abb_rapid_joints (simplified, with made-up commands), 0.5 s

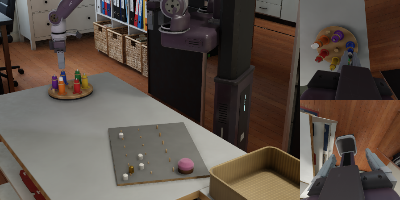R joints -14 5 30 121 0 24 14, 328 -123 217, 0 0 -100, 0 -100 0, 94. L joints 19 56 20 58 0 46 20, 546 359 112, 0 0 -100, 63 -78 0, 15. Torso joints 803. Base. Camera -808 1871 789, 47 -79 -39, -86 -50 -1
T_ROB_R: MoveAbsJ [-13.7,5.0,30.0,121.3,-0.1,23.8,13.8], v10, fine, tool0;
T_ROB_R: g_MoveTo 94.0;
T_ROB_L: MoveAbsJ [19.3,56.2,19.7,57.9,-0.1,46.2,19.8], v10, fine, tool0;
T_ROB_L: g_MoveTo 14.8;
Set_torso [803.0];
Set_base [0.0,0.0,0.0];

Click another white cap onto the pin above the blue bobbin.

T_ROB_L: MoveAbsJ [19.2,57.4,19.8,57.4,-0.1,45.5,19.4], v20, fine, tool0;
T_ROB_L: g_MoveTo 0.0;
Set_base [0.0,0.1,0.0];
